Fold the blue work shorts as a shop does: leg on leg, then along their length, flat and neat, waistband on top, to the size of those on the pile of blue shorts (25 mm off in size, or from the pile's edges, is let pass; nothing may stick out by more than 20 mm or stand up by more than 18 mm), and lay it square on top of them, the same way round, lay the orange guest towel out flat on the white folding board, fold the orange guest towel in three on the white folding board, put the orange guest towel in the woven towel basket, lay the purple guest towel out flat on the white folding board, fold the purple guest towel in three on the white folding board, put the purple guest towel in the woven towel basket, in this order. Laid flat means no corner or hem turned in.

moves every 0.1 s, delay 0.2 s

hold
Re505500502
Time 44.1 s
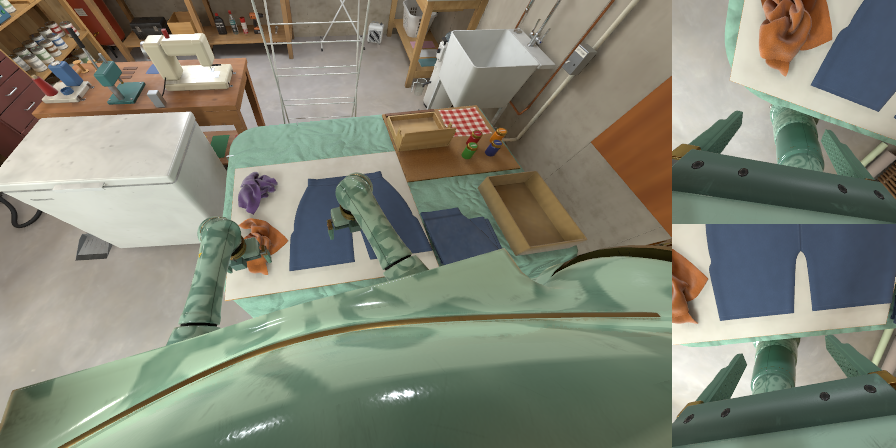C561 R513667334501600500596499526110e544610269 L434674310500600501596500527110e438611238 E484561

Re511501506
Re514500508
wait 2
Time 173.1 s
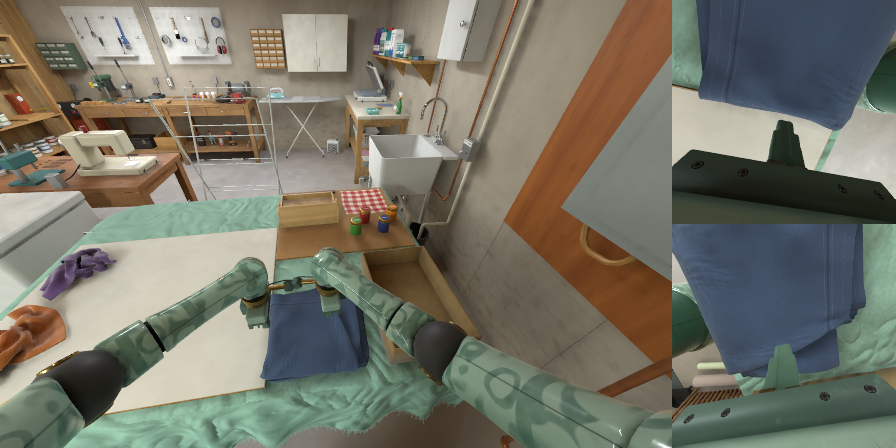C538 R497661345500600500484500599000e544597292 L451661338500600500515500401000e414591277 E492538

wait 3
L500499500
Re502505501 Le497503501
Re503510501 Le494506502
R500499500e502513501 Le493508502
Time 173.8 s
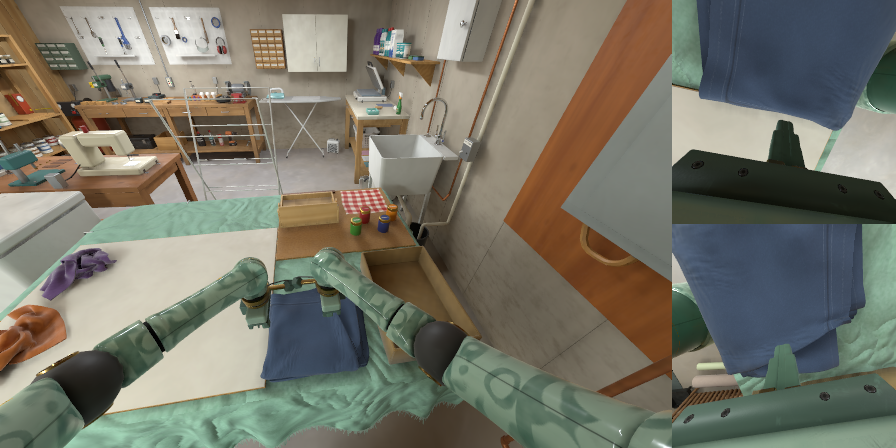C538 R497661346500600500485500599000e545597292 L451661338500600500515500401000e414591278 E492538

R500498500e502513501 Le494508502
Re502515501 Le494510502
Re502517502 Le493511503
Re501519502 L500498500e492512504
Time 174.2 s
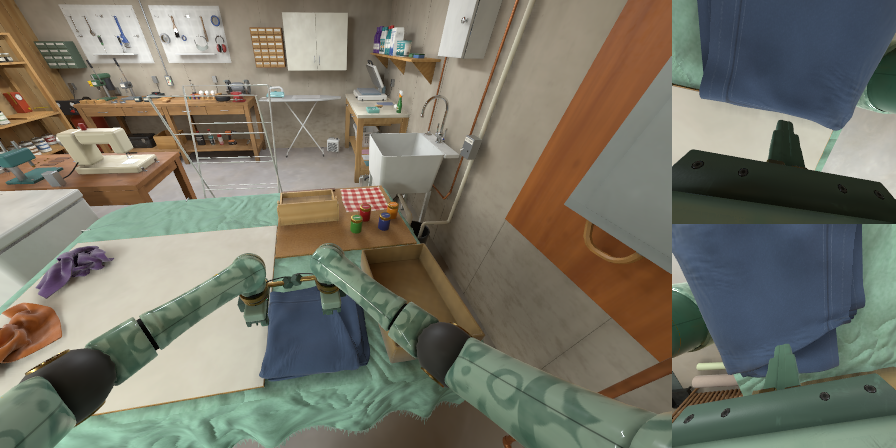C538 R497656345500600501484500599000e546598291 L451656337500600500515500401000e412589277 E492538

R500499500e500520503 Le492513504
Re500521503 Le492513505
Re499521503 Le492513505
Re498520504 Le492513506
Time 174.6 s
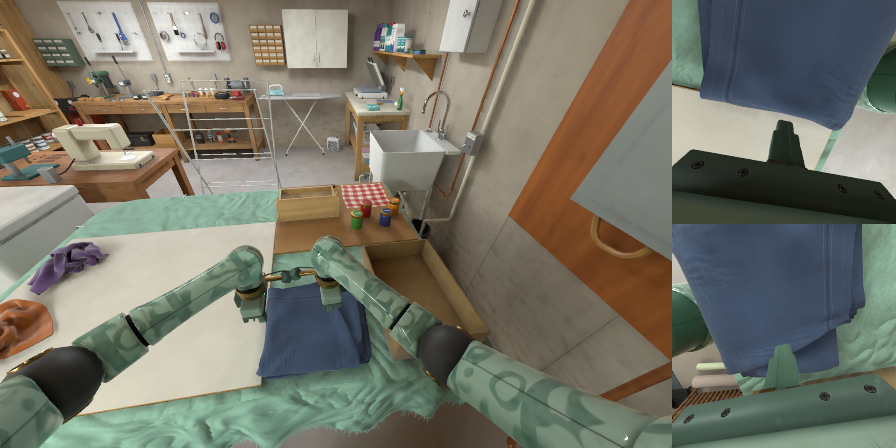C538 R497648343500600501485499599000e547599290 L451648336500600500515500401000e409587277 E492538

Re498520504 Le492512506
Re497520504 L500500500e493512506
Re496520504 Le493511507
R501500499e496520505 Le493511507
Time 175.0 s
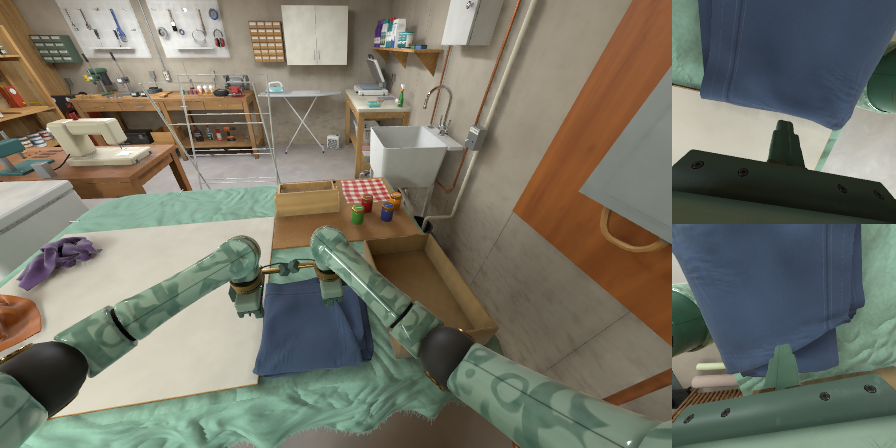C538 R497639341500600501485499599000e547599290 L451639333500600500515500401000e405583277 E492538

Re498519506 Le493511507
Re500516509 L500500500e493510507
Re503512512 Le494509507
Re507508514 Le495507506
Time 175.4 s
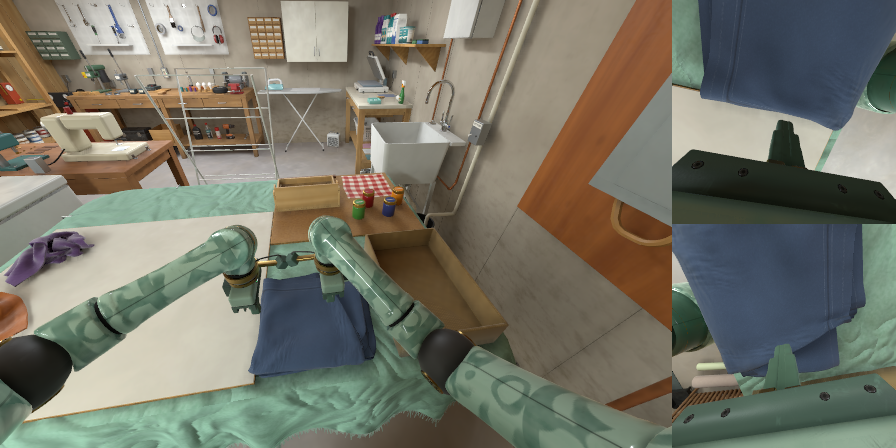C538 R498630338500600501485499599000e546599289 L452630331500600500515500401000e403579278 E492538

R500500500e509504514 Le496506505
Re509502512 Le497505504
R500501499e507501509 L500501500
Re505501506
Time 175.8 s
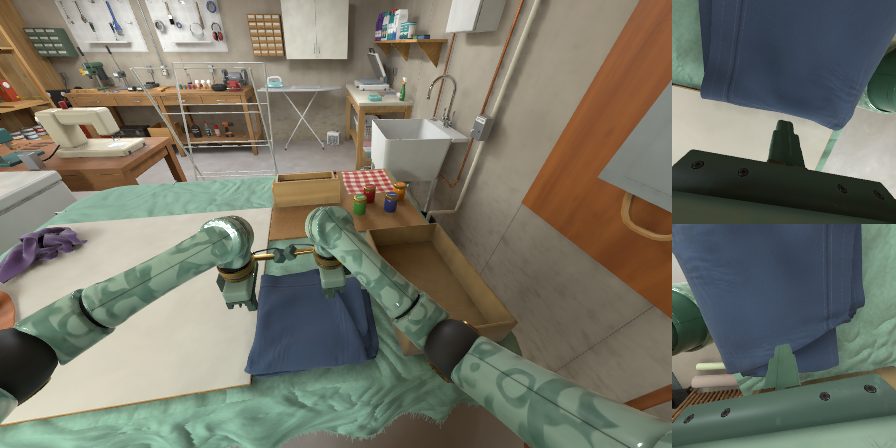C538 R498622336500600501485499599000e549596292 L452623328500600500515500401000e401576278 E492538

hold
hold
hold
R499500502 L500500503
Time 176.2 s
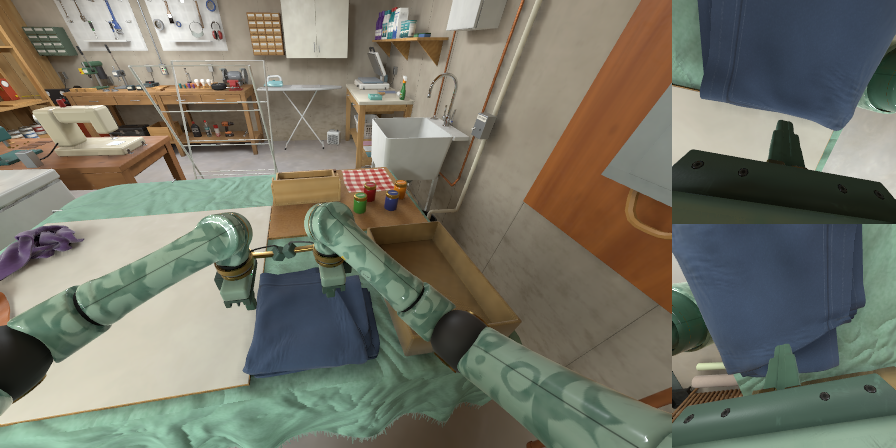C538 R498620335500600501485499599000e551593294 L452621328500600500515500401000e400574278 E492538

R498500505e496498502 L500500506
R497500507e495497503 L499500508
R497501508e494497502 L498500510
R496501510e492496501 L498501511
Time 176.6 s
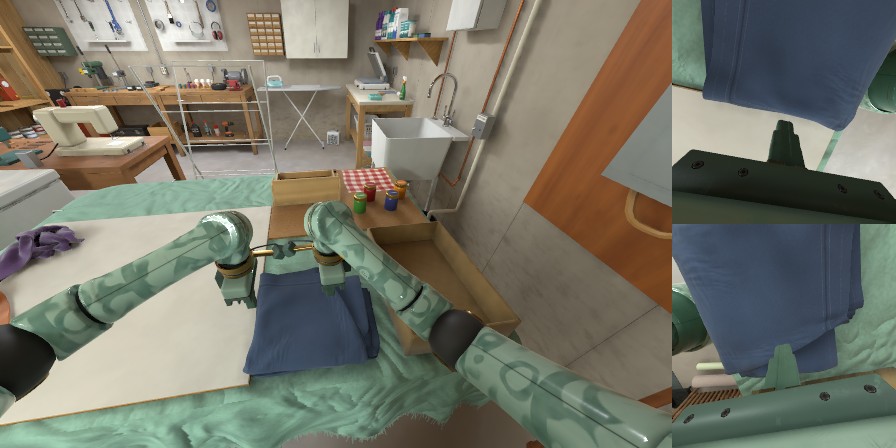C538 R498620336500600500485500599000e550593295 L452621329500600500515500401000e401574279 E492538

R496501511e491495502 L498501513
R495502512500500500500e492493504 L498502515
R495504514e494490506 L498503517
R494505516e495488508 L497504519
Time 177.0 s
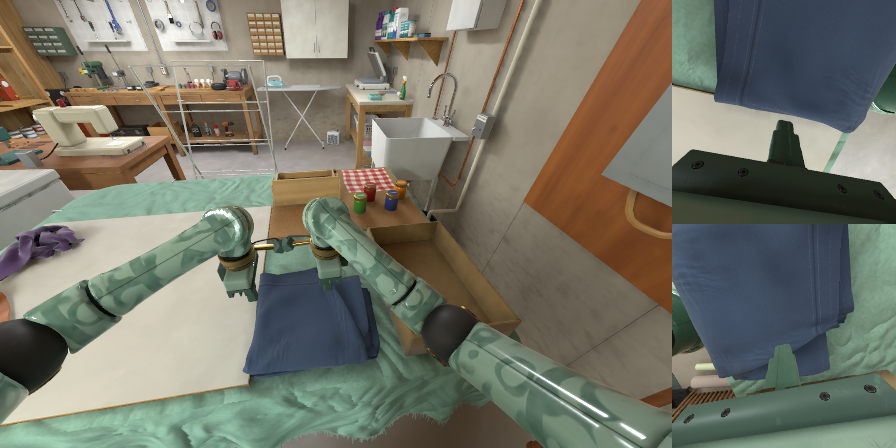C538 R496621341500600500485500599000e547591296 L451621334500600499515499401000e404574281 E492538

R494505517 L497504520501499500500
R494506518500500501500 L498506520
R494508518 L497507520
R494510517 L497507519
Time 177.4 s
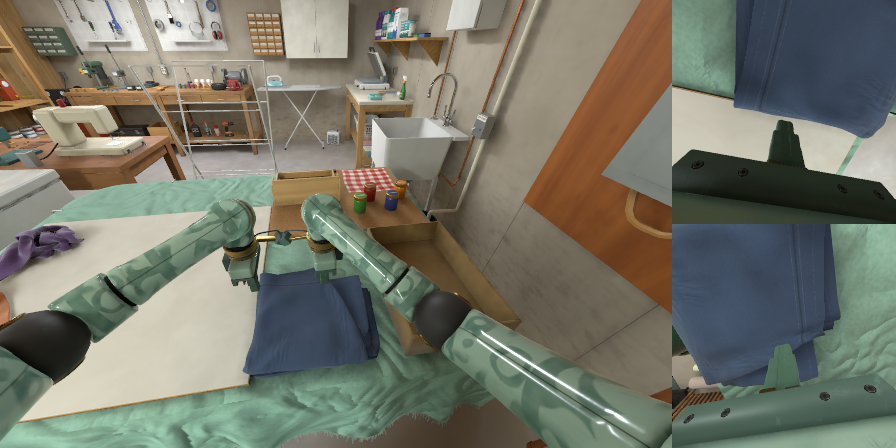C538 R494623348501600500485500599000e544586299 L450623343500600499516499401000e409574284 E492538

R494510516 L498508519
R494510515 L499509519
R495511514 L499511517
R496512511 L499513512
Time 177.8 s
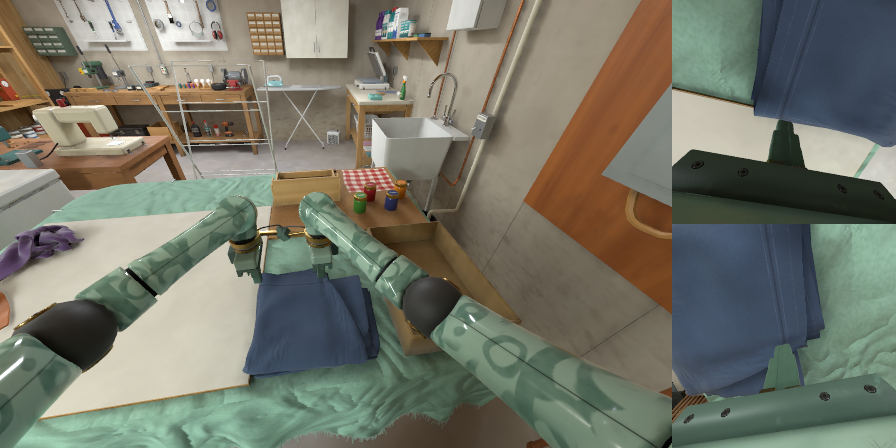C538 R491627355500600499485501599000e538579301 L449626351500600500516500401000e416574287 E492538

R497512507 L499514507
R498511503 L499513503
R500511501 L500512500
R500510500 L500510499
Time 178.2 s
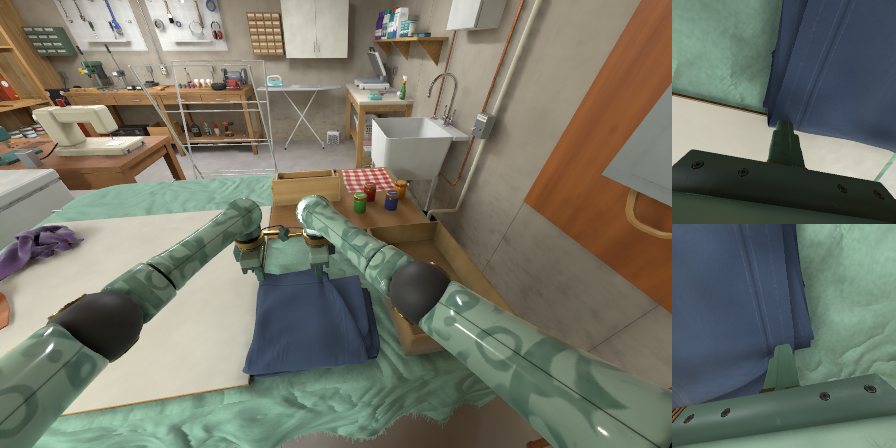C538 R490633360500600499485501599000e532573302 L448632357500600500516500401000e423573289 E492538

R500508500 L500509500
R500509499 L500509500
R501511499 L501509500
R501509500
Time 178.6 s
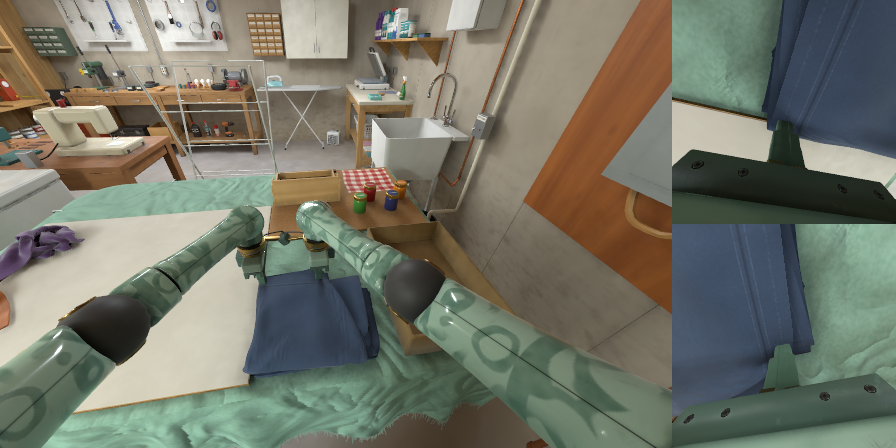C538 R489636361500600500485500599000e530571303 L448636358500600500516500401000e425575290 E492538

hold
hold
R501505500 L500506500
R501503500
R501502500 L500505500
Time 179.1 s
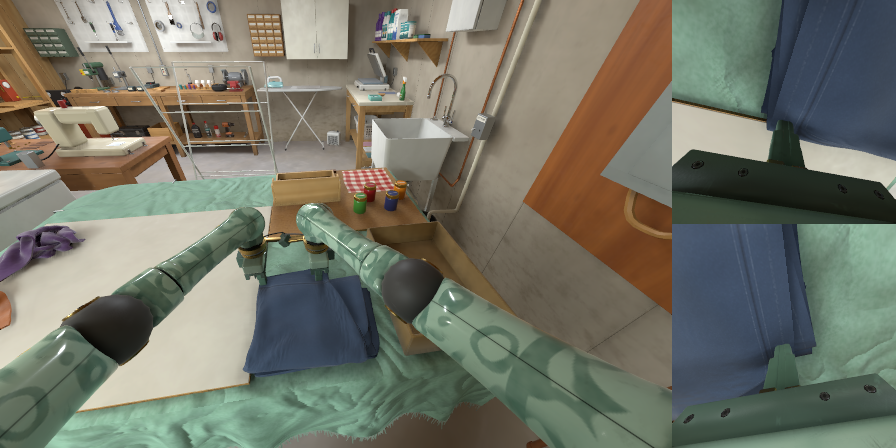C538 R489638361500600500484500599000e529571303 L448637358500600501516501401000e425575290 E492538

hold
R501502501500500500500
R501502501501500500500
R500502502502500500500
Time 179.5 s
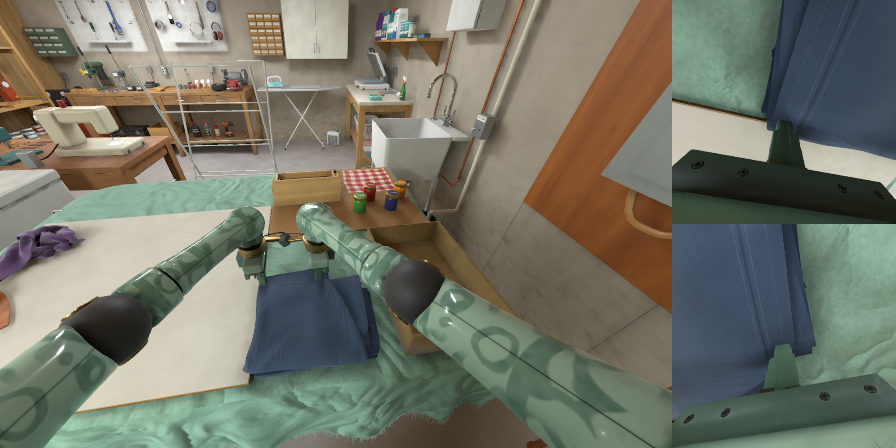C538 R489637361500600500485500599000e530572303 L448637358500600500516500401000e425575290 E492538

R500502503502500500500
R500502504502500500500
R499502505502500500500
R499502505502500501500
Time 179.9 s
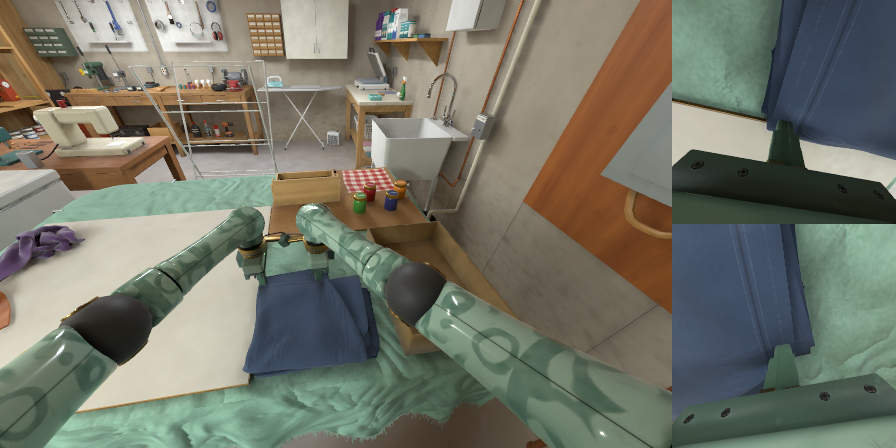C538 R489637362499600502484498599000e531573302 L448637358500600500516500401000e425575290 E492538

R499501504502501501500
R500501504503501500500
R499501504503500500500
R499501504
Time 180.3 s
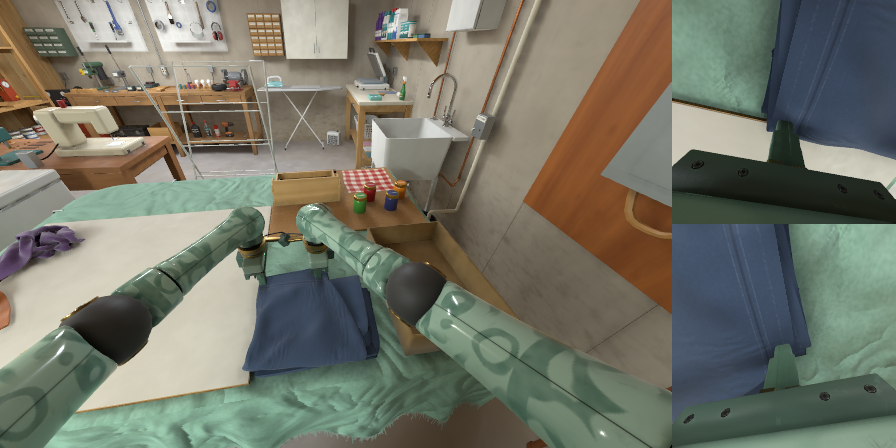C538 R489637363499600505485495599000e531573302 L448637358500600500516500401000e425575290 E492538

R500501503502500501500
L500504500
R500500501501500500500 L500502500
R500496501 L500499500
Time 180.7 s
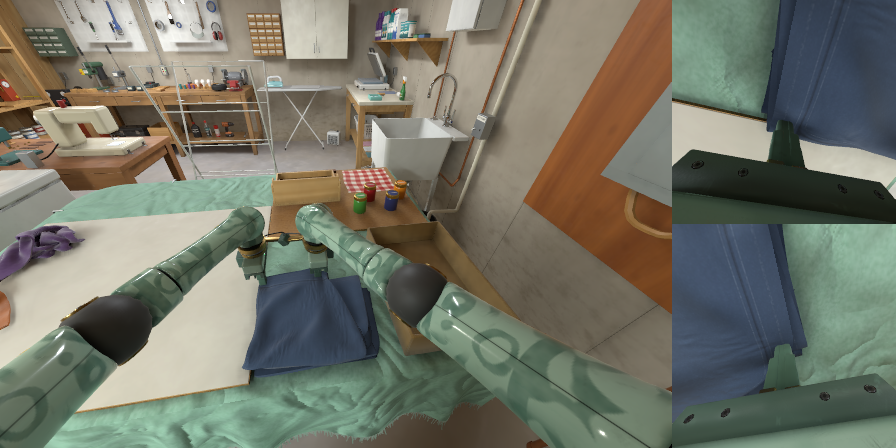C538 R488637364498600509485491598000e532574302 L448637358500600500516500401000e425575290 E492538

R500492500 L500495499
R501490500 L500490499
R501489499 L500488499
R500489498 L499489499
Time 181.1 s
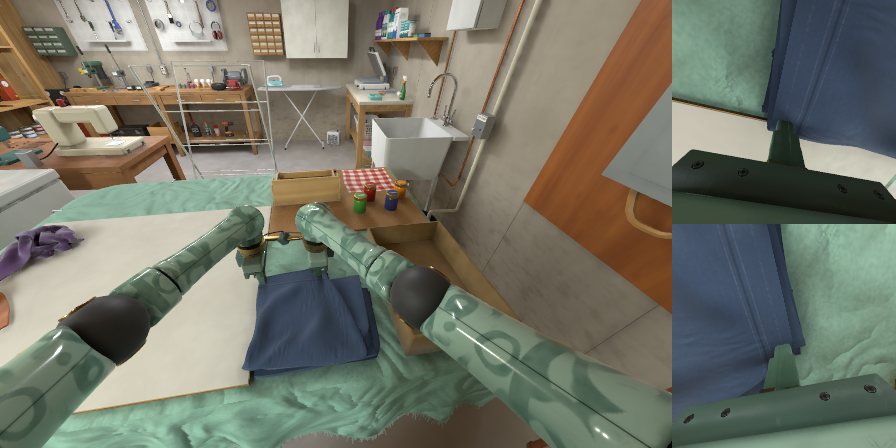C538 R488635364498600509485490598000e534575302 L448636357500600500516500401000e424575289 E492538

R501491497 L499491498
R503492495 L501492495
R506492492 L501493492
R509493489 L501494488
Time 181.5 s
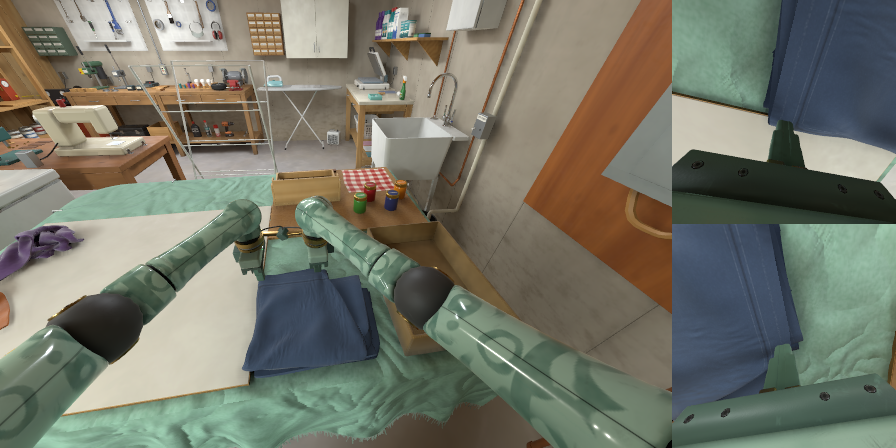C538 R489631364498600510485490598000e535576302 L448631357500600500516500401000e422573289 E492538

R511493487 L502495486
R512493486500500500500 L502495484
R513494485 L502495483
R514495484 L502497483
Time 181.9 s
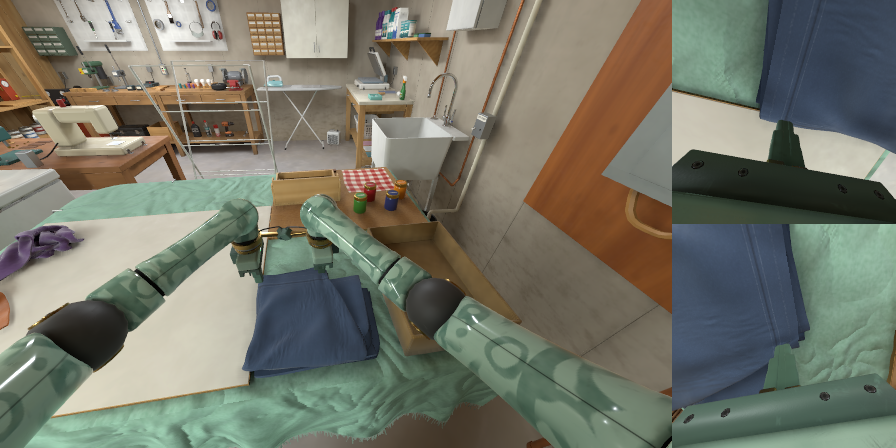C538 R492628359498599510485490598000e541582301 L449628352500600501516501401000e417575287 E492538

R514496484 L502499484
R514497485498500499500e515509496 L503499485
R514498485497500499500 L503499486
R515499483496500499500 L502500485
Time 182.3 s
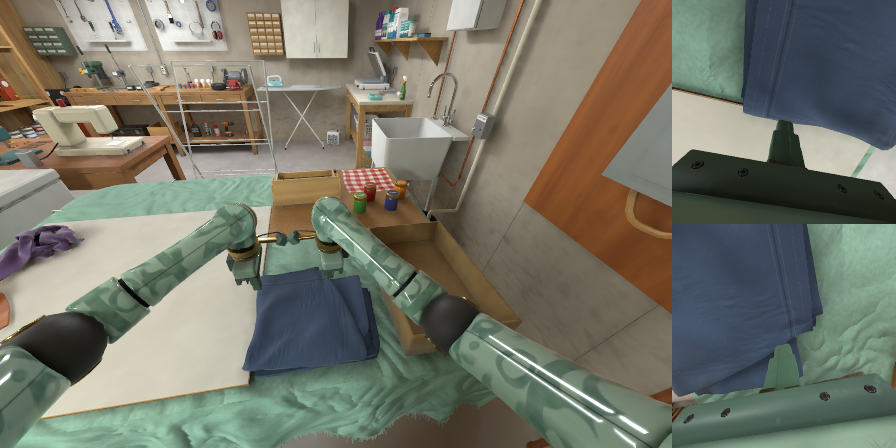C538 R498625353498599510485489598000e549589298 L450627345500600501516501401000e411577283 E492538

R516498483496500499500e519503499 L502500484
R517498482496500499500e526498503 L502500484
R518499481496500500500e530495505 L503500484
R519500481495500500500e532493505 L503500484
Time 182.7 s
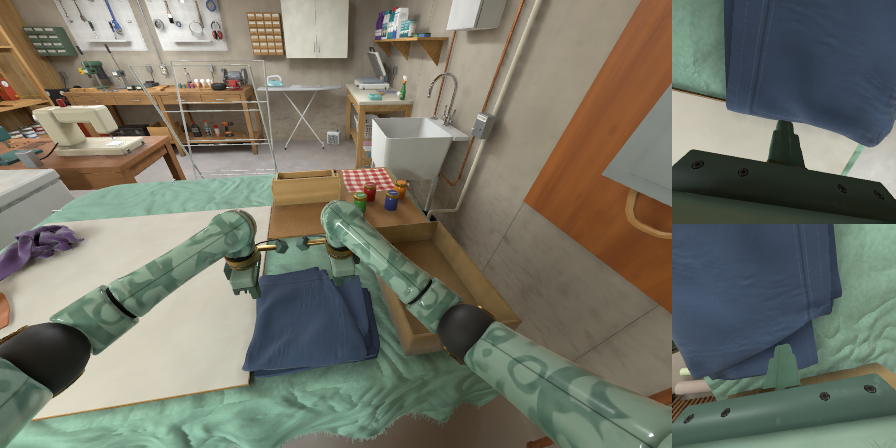C538 R504625347499600507485493599000e556592296 L451627339500600501516500401000e407578281 E492538

R518499482496500499500e529491504 L503499485
R511500488497500499500e518493503 L501499491
L500500497
R500500500
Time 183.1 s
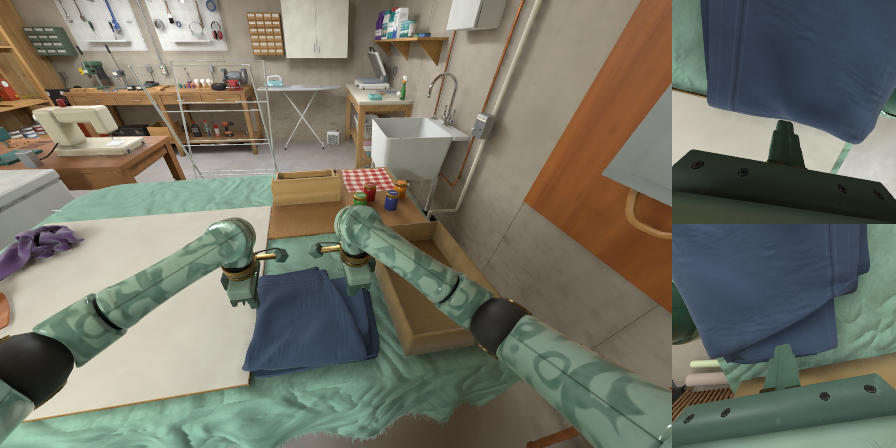C538 R512624339500600501485499599000e570589298 L452627333500600500516500401000e403579278 E492538

hold
hold
hold
L500499499
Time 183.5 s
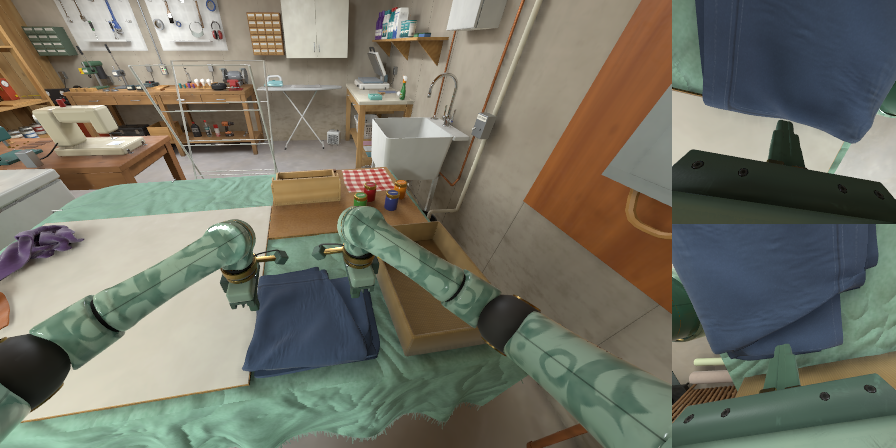C538 R513624337500600500485501599000e571589298 L452627331500600500516500401000e403579278 E492538

L501498499
hold
hold
L500500500
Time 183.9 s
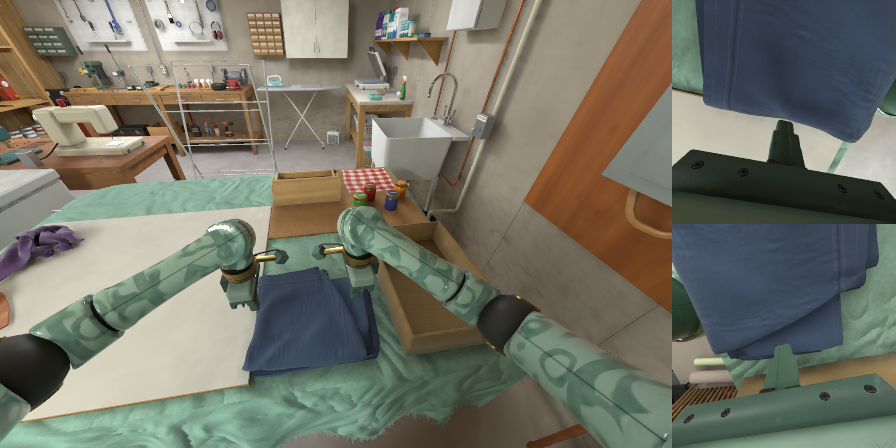C538 R513624337500600499485501599000e571589298 L452627331500600500516500401000e403579278 E492538

hold
R502501496 L501504499
R505502490 L502511499
R507504487 L503514499
R507504488 L503514498
R506505489 L502513499
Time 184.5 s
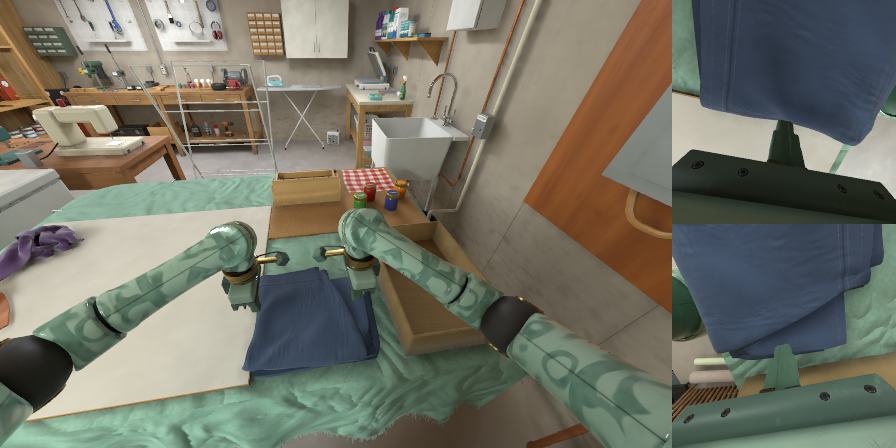C538 R514625335500600499484501599000e573589298 L452629331500600500516500401000e404580277 E492538

R506506489 L502511499
R505506490 L502507499
R504506492 L501505499
R502506493
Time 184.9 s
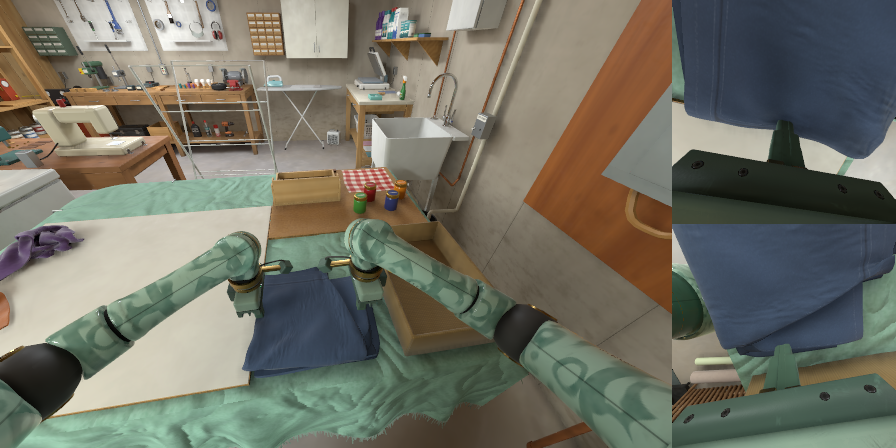C538 R517627330500600500485500599000e577591295 L453635331500600500516500401000e406583276 E492538

R502507493
R502508494e500509492
R501508496
R500506498
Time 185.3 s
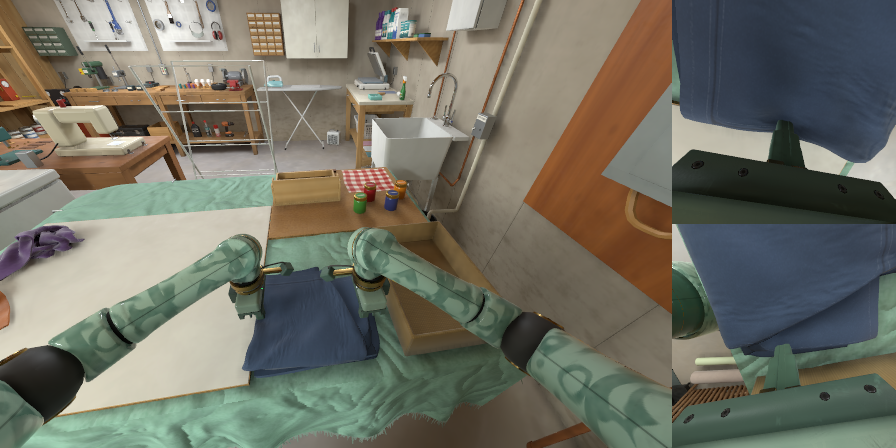C538 R518630327500600500485500599000e579593293 L454636331500600500516500401000e406584276 E492538

hold
hold
R500500499
hold
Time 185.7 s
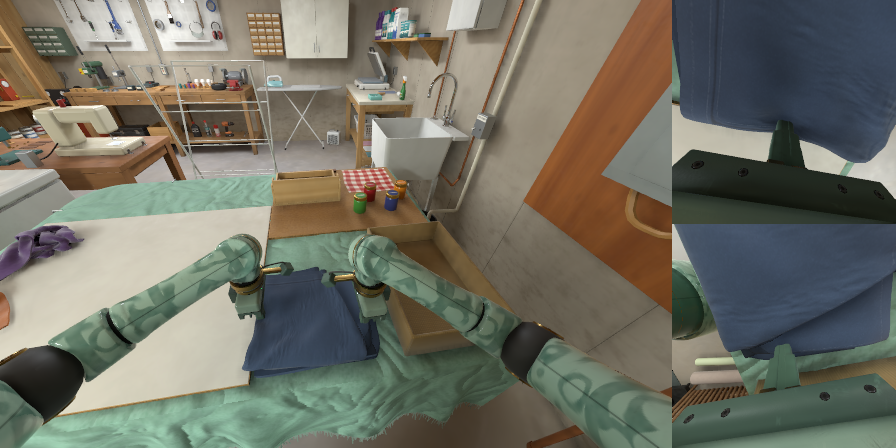C538 R519633326500600499485501599000e579596290 L454636331500600500516500401000e406584276 E492538

R500502500 L500500499
R500506500 L500496499
R500508500 L500491499
R500508500 L501486498
R500507500 L501484498
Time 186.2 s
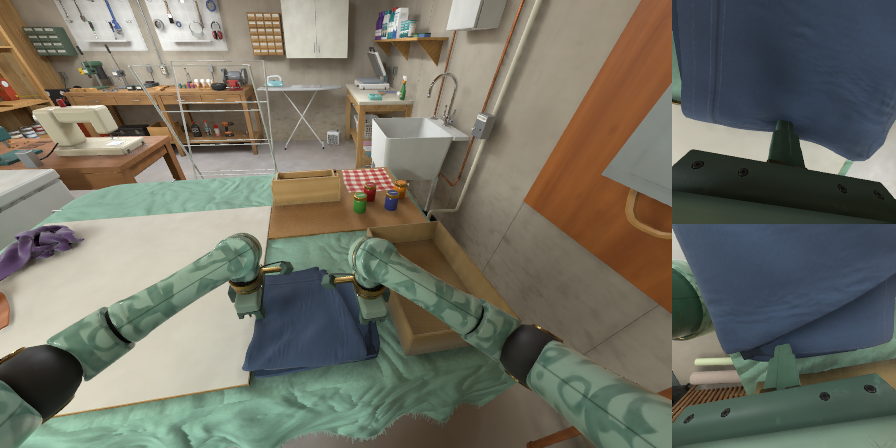C538 R519635325500600499484501599000e579596289 L454635330500600500516500401000e406583276 E492538

R500506499 L500486498
R500503499 L500489495
R500501499 L501493489
L503496482
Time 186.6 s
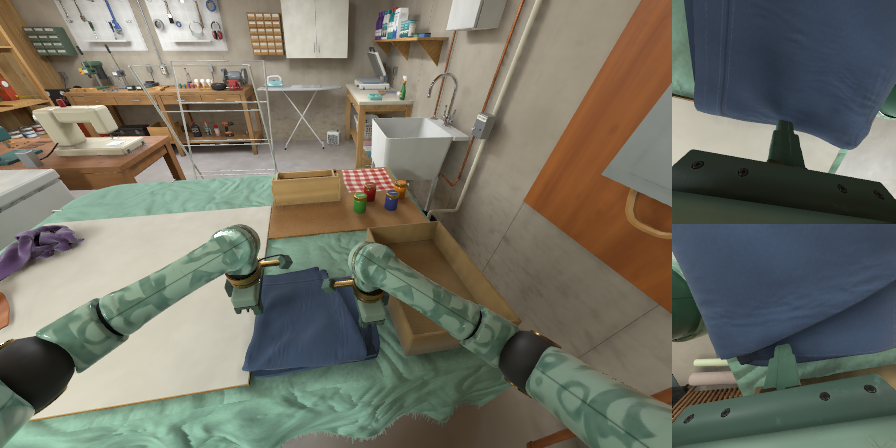C538 R519638326500600499484501599000e578598288 L454629330500600500516500401000e404580277 E492538

R501500498 L505497475
R501500497 L505497470
R501500496 L505497468
R500500496 L505498470
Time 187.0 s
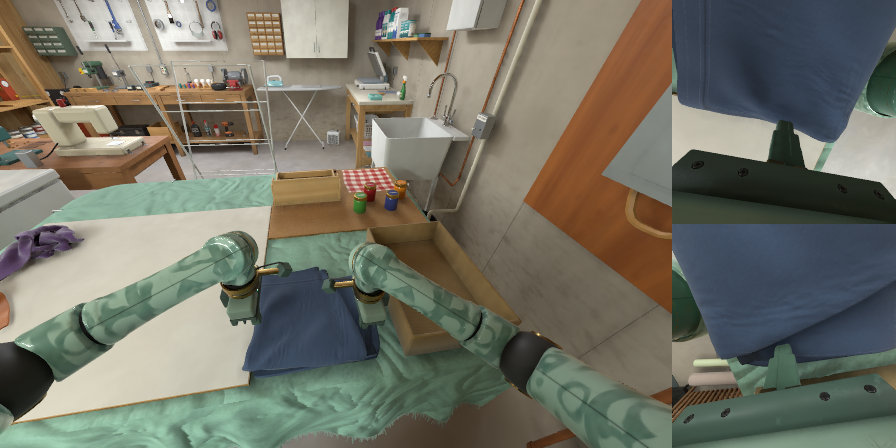C538 R519638325500600499485501599000e578598288 L455627322500600500516500401000e400579275 E492538

R500500497 L504499475
R501501497 L504500480e496503494
R501501496 L503500486
R501500496 L503501490
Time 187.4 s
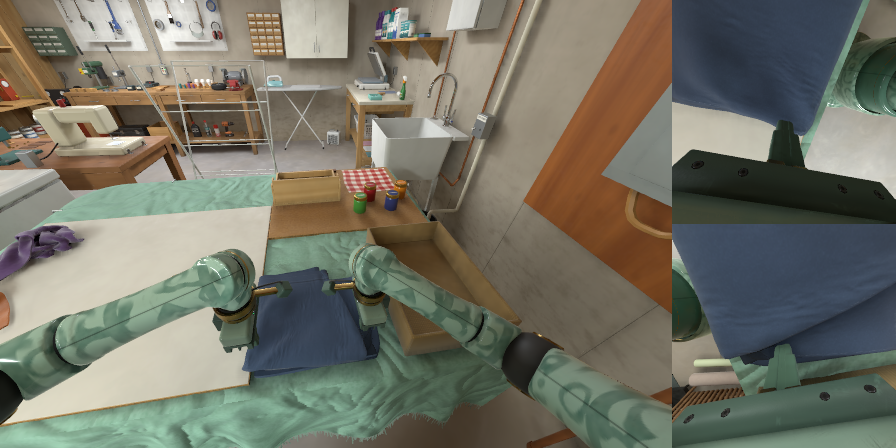C538 R519638324500600500485500599000e579599287 L457626309500600501516501401000e396579272 E492538

R501500496 L502503491
R500500496 L501504493
R500500497 L501505495
R500499498 L501506496
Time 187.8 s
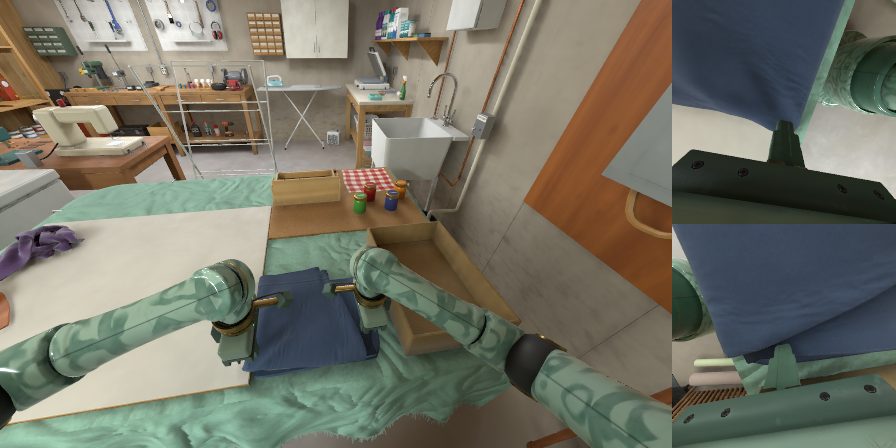C538 R519638323500600500484500599000e580599287 L458627305500600500516500401000e395580270 E492538

R500497499 L501508498
R500494500 L501511499
R500491500 L500513499
R500488500 L500512499
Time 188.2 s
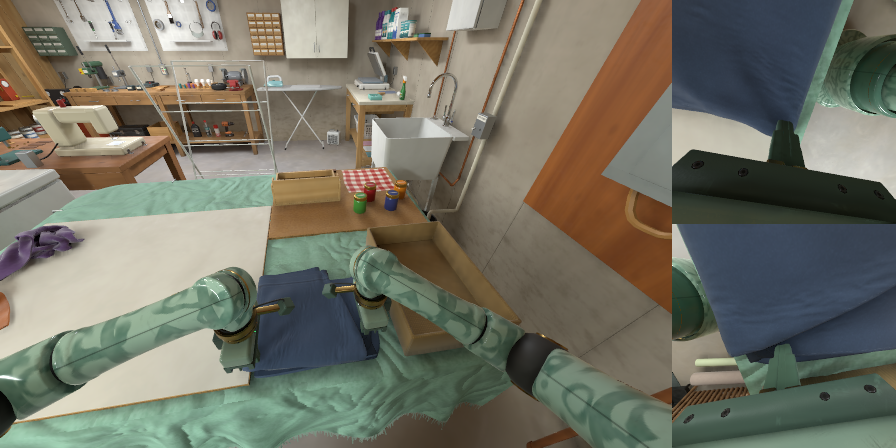C538 R519637322500600499484501599000e580598287 L459631303500600500516500401000e395582269 E492538

R501488499 L501509499
R501488499 L501506500
R501488499e501495505
R501488499
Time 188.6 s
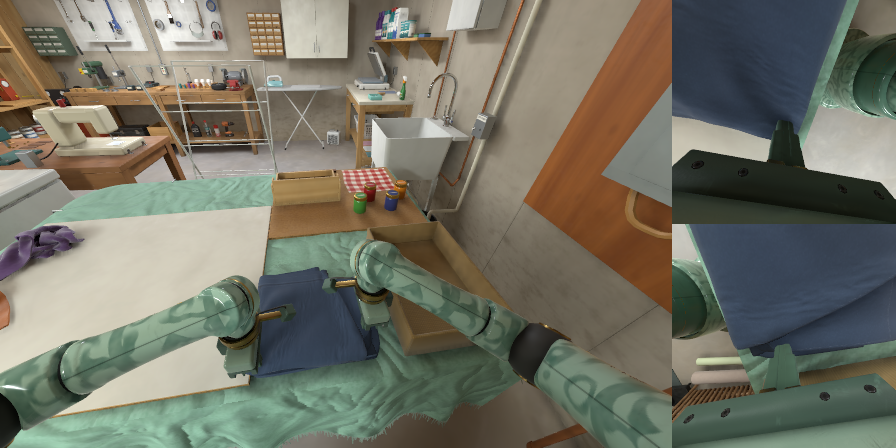C538 R519633322500600500485500599000e581596290 L459635303500600500516500401000e396585267 E492538

R501488499
R501491499
hold
hold
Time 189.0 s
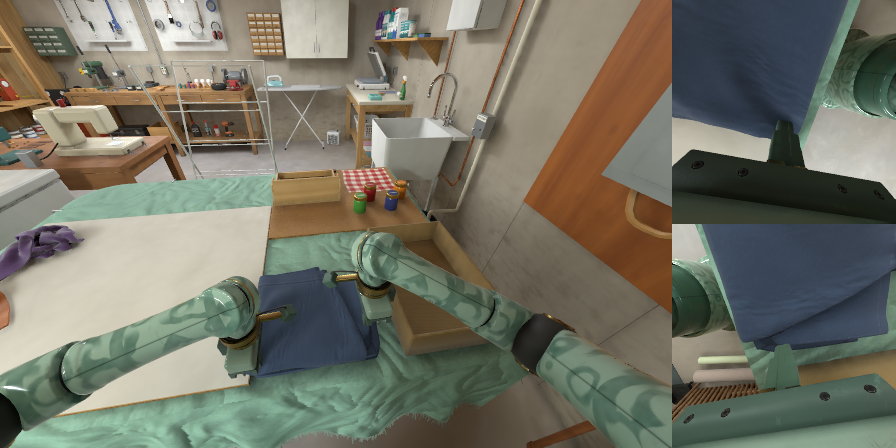C538 R520627322500600500485500599000e582592292 L459636303500600500516500401000e396585267 E492538

hold
R501495499 L500499499
R502491498e506490506 L500496499
R503490498e508487507 L499493499
R503490497e508487507 L499490500
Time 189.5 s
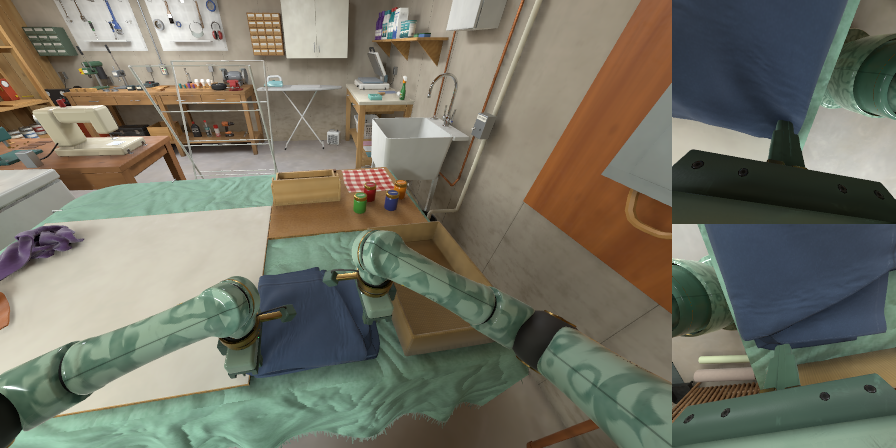C538 R520626321500600499485501599000e583591293 L459636303500600500516500401000e396585267 E492538

R503489497 L499487500
R503490497 L499485500
R504490496 L499485500
R504490496 L498486499
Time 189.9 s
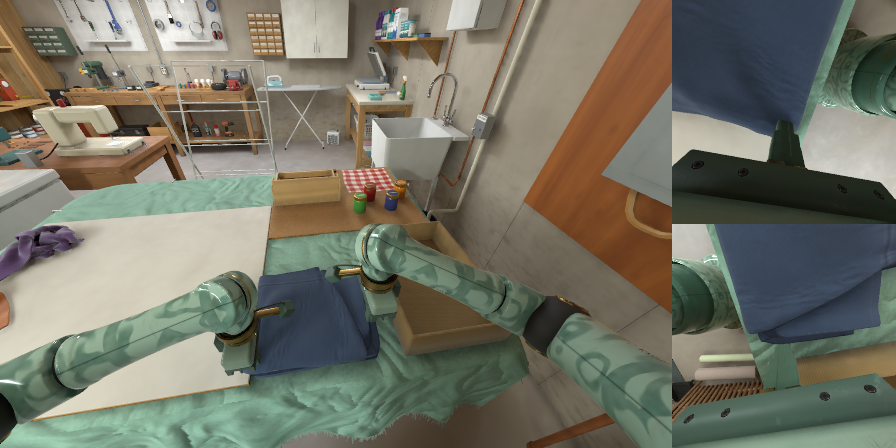C538 R521621320500600500485500599000e586585296 L458632303500600500516500401000e395583269 E492538

R504490496 L496486500
R504490496 L494486500
R504490496 L490485501e493492498
R504490497 L485485502
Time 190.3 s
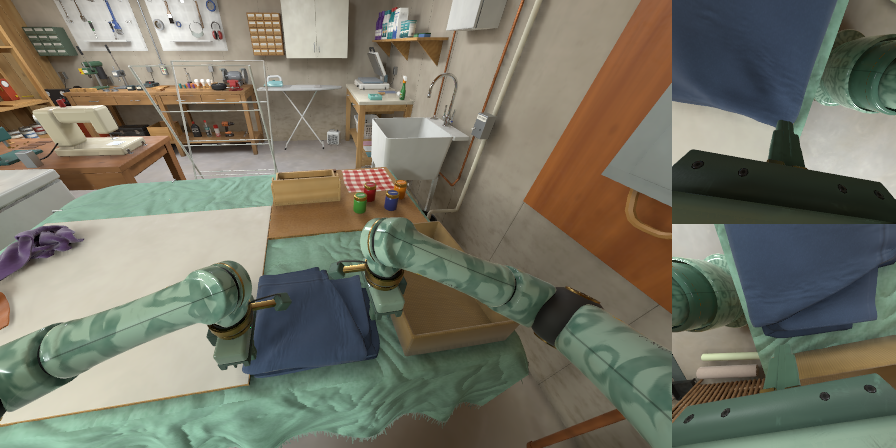C538 R523618319500600500485500599000e589582298 L458626303500600500516500401000e393578270 E492538

R505490497 L481485503
R505490496 L479484504
R505489495 L477483504
R505490496 L477484503
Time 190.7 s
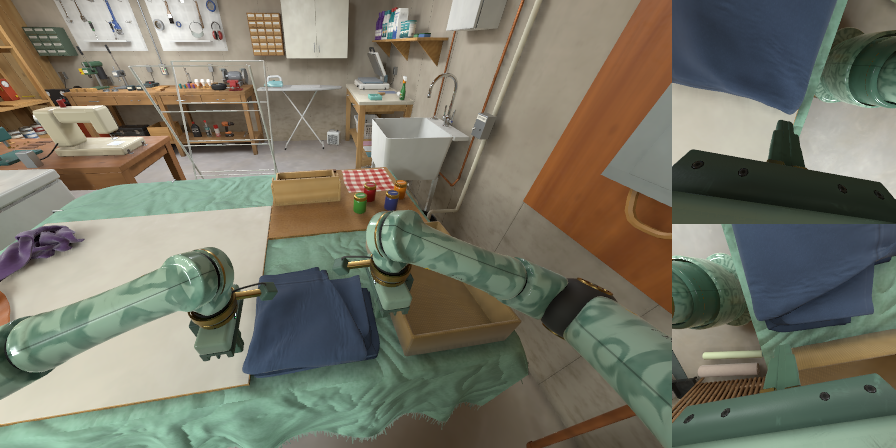C538 R524613318500600500485500599000e592578299 L452620304500600500516500401000e389574269 E492538

R503495497 L486490502
hold
R501500500
hold
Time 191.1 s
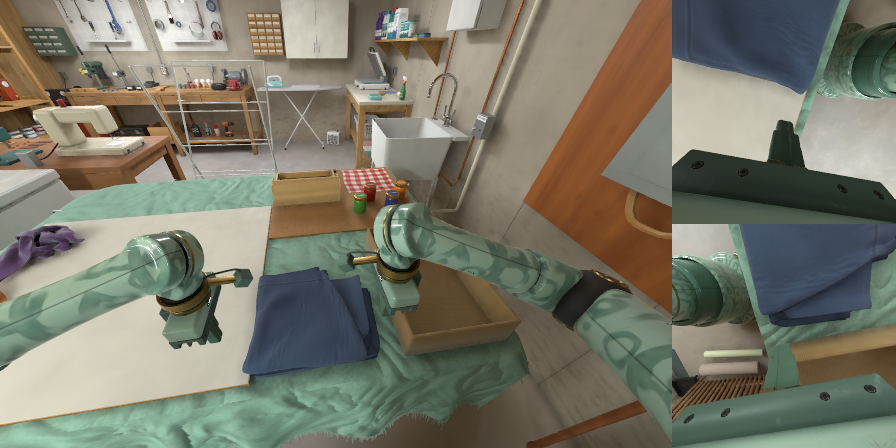C538 R526609316500600500485500599000e594574299 L443613306500600500516500401000e383569265 E492538

L500500499
hold
L500500499
hold
L500500499
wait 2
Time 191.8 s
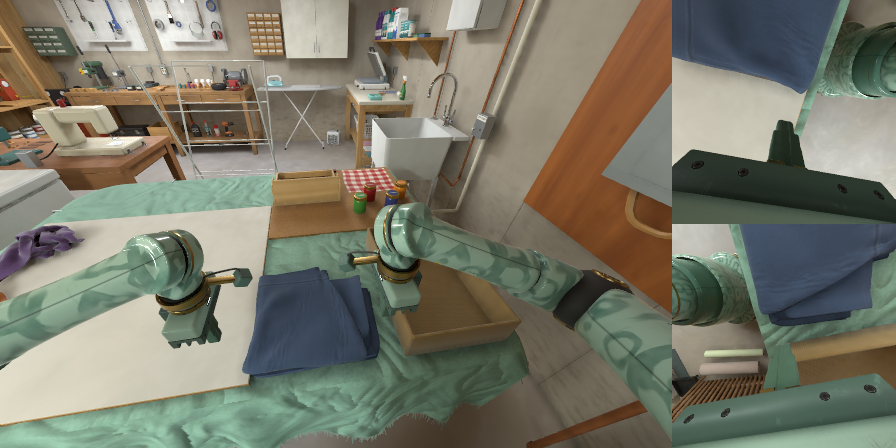C538 R527609316500600499485501599000e594574299 L442613306500600500516500401000e383568265 E492538

L501508497
L502517494
L503519492
L503518492
L503518493
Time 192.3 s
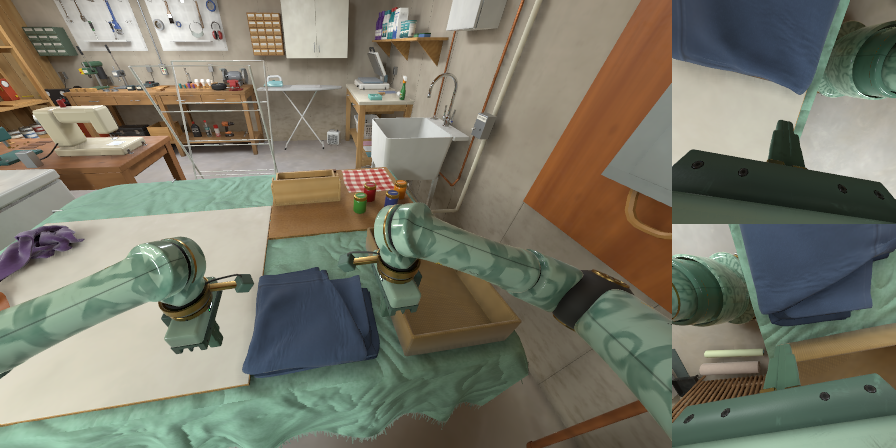C538 R527609316500600499485501599000e594574299 L443617304500600500516500401000e383571264 E492538

L503517494e503515493
L503516495
L503515496
L502514497
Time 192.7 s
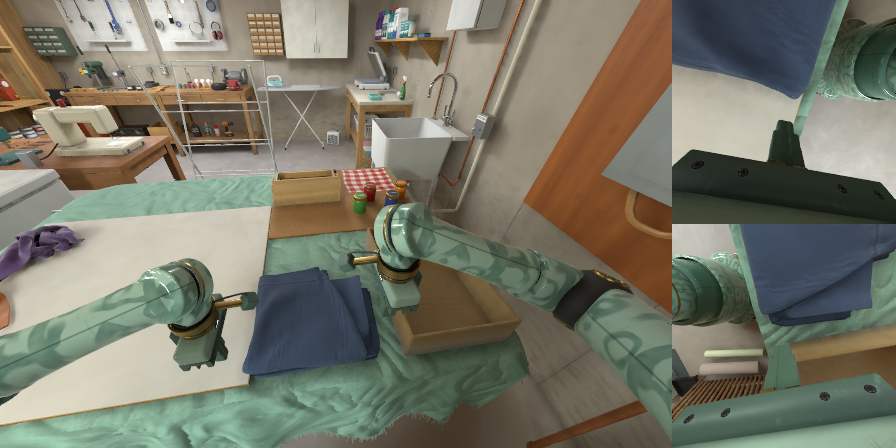C538 R527609316500600499485501599000e594574299 L444625301500600500516500401000e384576261 E492538

L502513498
L502513498
L502513499
L502514499
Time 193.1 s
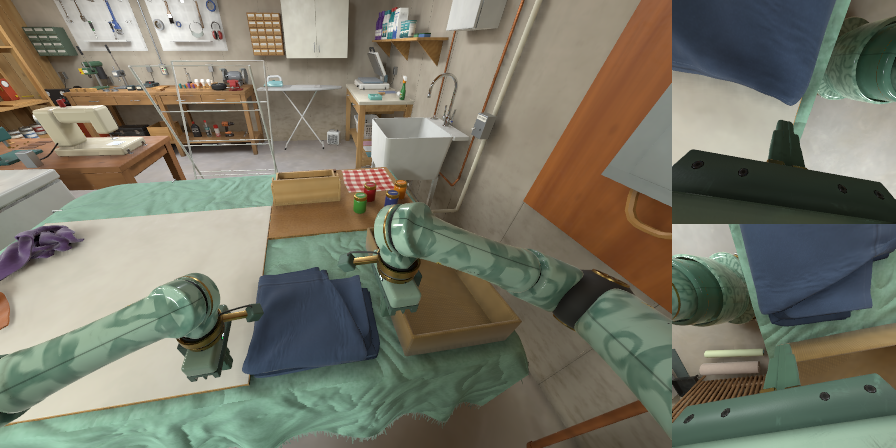C538 R527609316500600499485501599000e594574299 L445631300500600500516500401000e386581259 E492538

L502513499
L502511499
L502509499
L502506499
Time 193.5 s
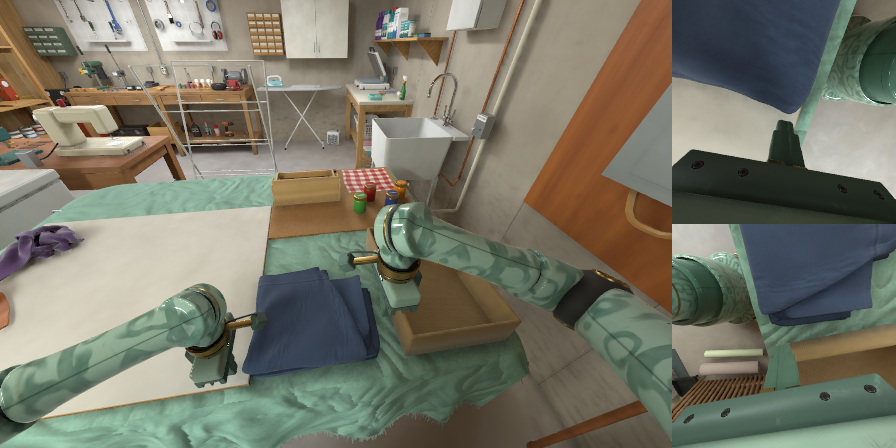C538 R527609316500600499485501599000e594574299 L446637300500600500516500401000e387584258 E492538

L502503499
L503501500
L503500500
L504499500
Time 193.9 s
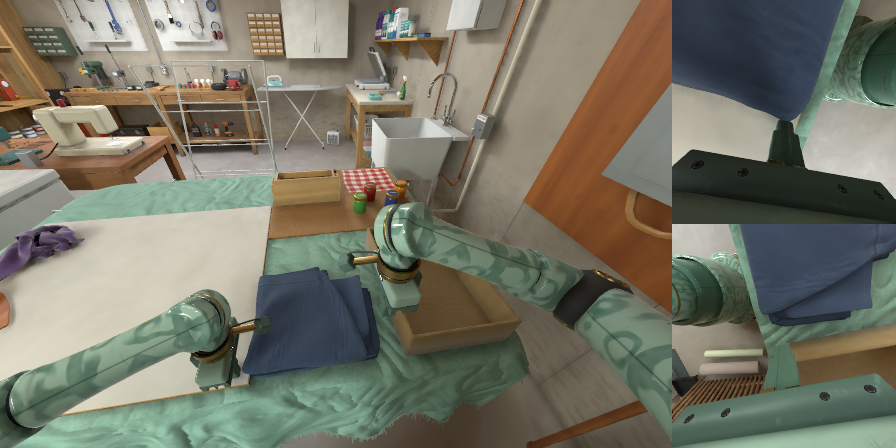C538 R527609316500600499485501599000e594574299 L447640300500600500516500401000e388586257 E492538

L505499500
L505500501
L505500501
L505499501
